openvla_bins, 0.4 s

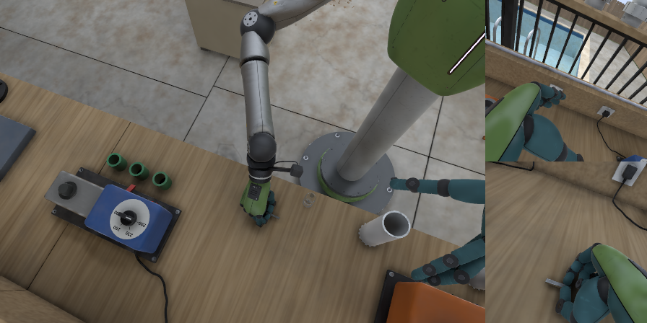R 75 154 858, 34 52 79, -49 81 -32, 0, tips 18 36 106, 19 53 108, 7 44 68, -10 40 61, -21 40 55. L 219 86 392, -80 26 55, -8 -94 32, 96, tips 15 12 123, 21 -106 124, 4 -106 125, -13 -107 122, -28 -104 102. Camera 855, -7 -36 -93

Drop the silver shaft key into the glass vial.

131 118 108 130 120 126 0 128 128 128 128 128 128 128 128 127 128 128 128 128 128 128 128 128 128 128 128 128 255 128 128 128 128 128 128 128 128 128 128 128 128 128 128 128
